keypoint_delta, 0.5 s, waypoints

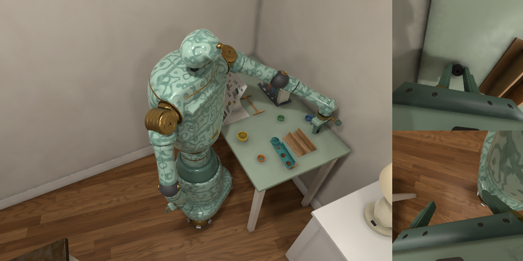R -261 1476 636, -36 91 19, 72 15 68, 110. L 610 1182 938, 0 100 0, -86 0 -52, 26. Base. Camera 1956, -6 77 64, 100 8 0

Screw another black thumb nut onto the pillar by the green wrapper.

R499500501503501498502499500 L492477512511500498488500501 B500500499
